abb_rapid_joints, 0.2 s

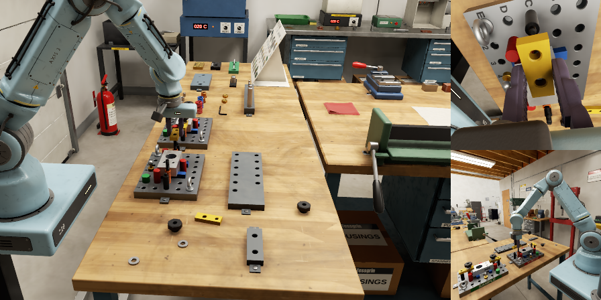R joints -14 30 31 117 -36 45 -41, 408 273 105, 1 1 -100, 100 0 1, 24. Torso joints 569. Base. Camera 617 -812 600, -4 89 -45, 100 5 2
MoveAbsJ [-14.5,29.8,30.7,116.7,-35.6,45.4,-41.5], vmax, fine, tool0;
g_MoveTo 23.6;
Set_torso [568.7];
Set_base [0.0,0.0,0.0];

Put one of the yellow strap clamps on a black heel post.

MoveAbsJ [-14.3,30.4,30.8,116.7,-35.3,45.3,-41.7], vmax, fine, tool0;
g_MoveTo 0.0;
Set_base [0.0,-0.1,0.0];
